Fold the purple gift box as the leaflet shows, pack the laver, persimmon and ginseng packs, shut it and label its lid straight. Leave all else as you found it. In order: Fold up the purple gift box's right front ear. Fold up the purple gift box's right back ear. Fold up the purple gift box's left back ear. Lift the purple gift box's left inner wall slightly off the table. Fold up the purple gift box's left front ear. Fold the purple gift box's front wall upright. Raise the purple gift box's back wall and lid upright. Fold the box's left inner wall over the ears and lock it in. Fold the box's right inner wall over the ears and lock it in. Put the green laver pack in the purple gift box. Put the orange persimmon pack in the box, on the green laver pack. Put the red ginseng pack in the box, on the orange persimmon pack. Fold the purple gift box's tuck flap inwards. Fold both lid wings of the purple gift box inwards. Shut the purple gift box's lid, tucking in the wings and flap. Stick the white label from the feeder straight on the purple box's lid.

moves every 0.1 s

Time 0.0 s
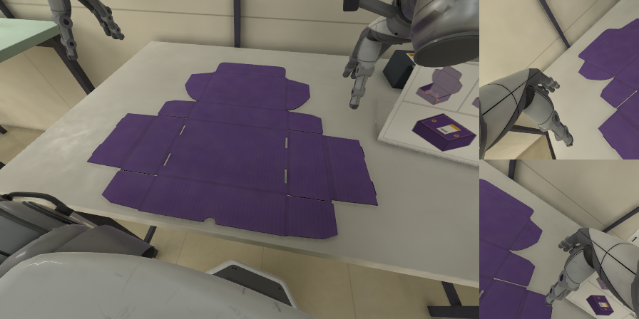C552 R562559341500600500535500594104t509490633i525612635m507613635r489613631e631526276 L421547366500600500465500406104t509510633i525388635m507387635r489387631e360551295 E520552

R501499499 L500499499
R501498499 L501497499
R500494499e500496501 L501494498e500494500
R500489498e500491501 L501489498e500490500
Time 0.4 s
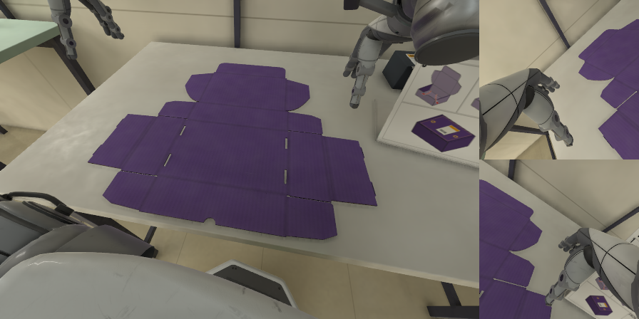C552 R562559341500600500535500594104t509490633i525612635m507613635r489613631e631527276 L421547366500600500465500406104t509510633i525388635m507387635r489387631e360551295 E520552

R500485498e500486501 L500484498e500485500
R501481499e500482501 L500480499e500480500
R501476499e500478501 L501476499e500476500
R501473499e499476500 L501472498e500473500
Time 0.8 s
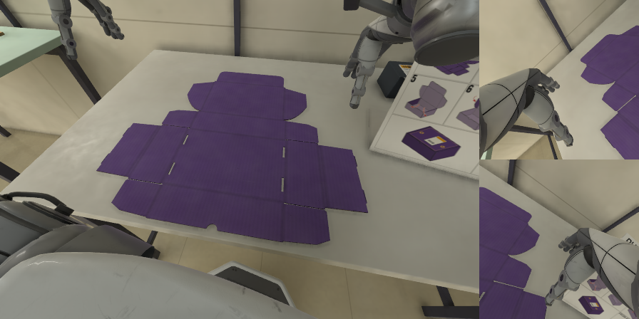C552 R562559341500600500535500594104t509490633i525612635m507613635r489613631e631527276 L421547366500600500465500406104t509510633i525388635m507387635r489387631e360552295 E520552

R500474498e499478500 L501473498e501474500
R500478498e499481501 L500478499e500479501
R500478499e500481501 L500479499e500479500
R501480499e500481501 L500479499e500479500
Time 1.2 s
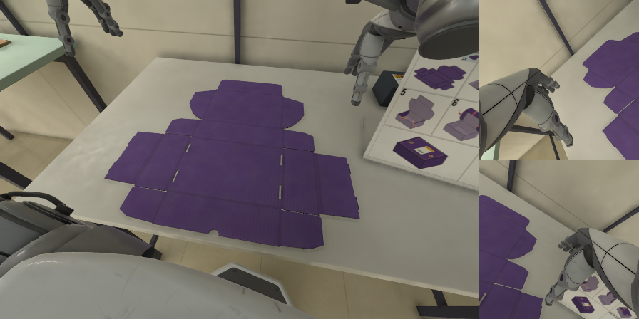C552 R561557341500600500535500594104t509490633i525612635m507613635r489613631e631525276 L421546366500600500465500406104t509510633i525388635m507387635r489387631e360549295 E520552

R501479499e500480501 L501478498e500478500
R501478499e500479501 L501477498e500478500
R500477498e500478501 L501477499e500477500
R500475498e499477501 L500475499e500475500
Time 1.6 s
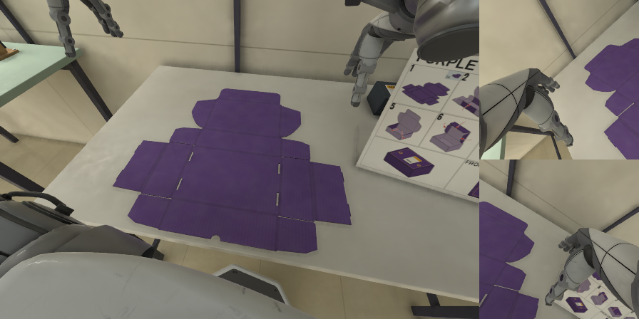C552 R561558340500600500535500594104t509490633i525612635m507613635r489613631e631527276 L421546366500600500465500406104t509510633i525388635m507387635r489387631e360551295 E520552

R501475499e499478501 L500475498e500475500
R501478499e500480501 L501477498e500478500
R501479499e500480501 L501478499e500478500
R500478499e500479501 L501478499e500477500
